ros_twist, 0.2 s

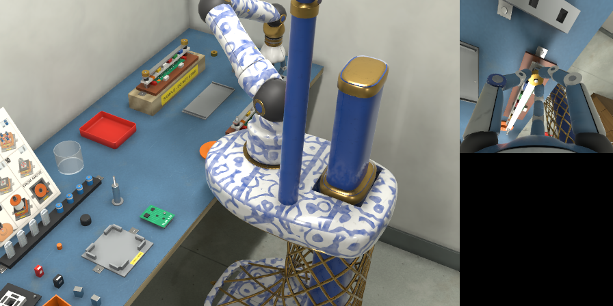R 277 -449 75, 1 0 -100, -99 12 0, 20, tips 0 -18 146, 16 4 145, -13 14 146. Base. Camera -479 1219 1275, 37 -67 -64, -87 -48 0

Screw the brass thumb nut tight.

twist: {linear: {x: 0.001, y: 0.000, z: 0.004}, angular: {x: 0.00, y: 0.00, z: -0.60}}
gripper: {position: 0.005}
thumb: {thumb_x: 0.000, thumb_y: 0.000, thumb_z: 0.000}
index: {index_x: -0.003, index_y: 0.008, index_z: 0.001}
middle: {middle_x: -0.005, middle_y: -0.008, middle_z: 0.000}
cmd_vel: {linear: {x: 0.000, y: 0.000}, angular: {z: 0.00}}
